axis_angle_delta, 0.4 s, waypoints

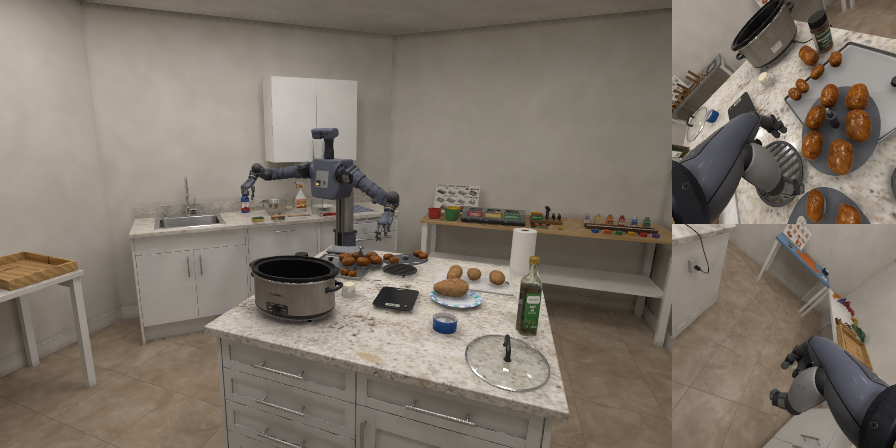R 520 -291 288, 0 -1 -100, 97 26 0, 22, tips 15 21 124, 15 73 126, 7 43 74, -10 40 66, -21 39 59. L 325 697 172, -5 -4 -100, -96 -27 6, 79, tips 15 0 124, 24 -94 125, 7 -94 126, -10 -40 66, -21 -40 59. Base. Camera 1972 1981 715, -69 -69 -22, -71 71 0

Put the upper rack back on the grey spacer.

right position: 0.0 0.0 0.0; gripper: 2.2; thumb: 0.0 0.0 0.0; index: 0.0 0.0 0.0; middle: 0.0 0.0 0.0; ring: 0.0 0.0 0.0; little: 0.0 0.0 -0.1
left position: -1.6 0.3 2.5; rotation: 0.12 -0.22 -0.97 15.9; gripper: 9.0; thumb: 0.0 0.6 0.0; index: 0.0 -0.5 0.0; middle: 0.0 -0.6 0.0; ring: 0.0 0.0 0.0; little: 0.0 0.0 0.0
base: 0.0 0.0 0.0
